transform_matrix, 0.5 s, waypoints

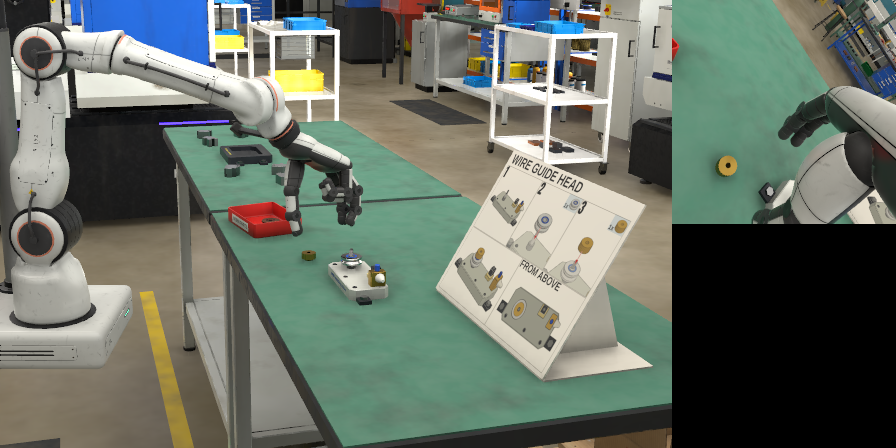R 610 38 94, 10 -12 -99, 80 60 1, 101, tips 21 6 176, 33 127 178, 9 130 178, -14 57 93, -30 56 85. Base. Camera 635 -1826 620, 0 96 -27, 100 0 0
matrix: -0.595 0.797 0.105 0.610 0.788 0.604 -0.118 0.038 -0.158 0.012 -0.987 0.094; gripper: 0.101; thumb: 0.021 0.006 0.176; index: 0.033 0.127 0.178; middle: 0.009 0.130 0.178; ring: -0.014 0.057 0.093; little: -0.030 0.056 0.085
base: 0.000 0.000 0.000

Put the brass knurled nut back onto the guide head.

matrix: -0.540 0.842 -0.005 0.585 0.842 0.540 0.001 0.072 0.004 -0.003 -1.000 0.086; gripper: 0.098; thumb: 0.022 0.008 0.177; middle: 0.009 0.126 0.178; ring: -0.014 0.057 0.094; little: -0.030 0.056 0.084
